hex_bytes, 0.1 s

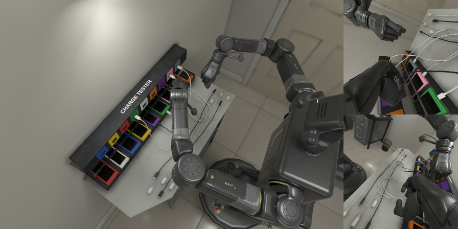R 197 888 663, 0 100 0, -56 -1 -83, 11, tips 18 28 107, 18 65 108, 6 43 74, -10 40 66, -21 40 59. L 6 867 599, -45 83 33, -58 1 -81, 4, tips 17 -34 107, 18 -60 108, 7 -45 62, -10 -43 56, -22 -41 51. Base. Camera 1049, -1 88 48, 100 1 0

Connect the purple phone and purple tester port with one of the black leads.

800800800800800800E168008008008008008008008008008008008008008008007C47FC8257F67A9809FFF800800800800800800800800800800800800800800800800800800
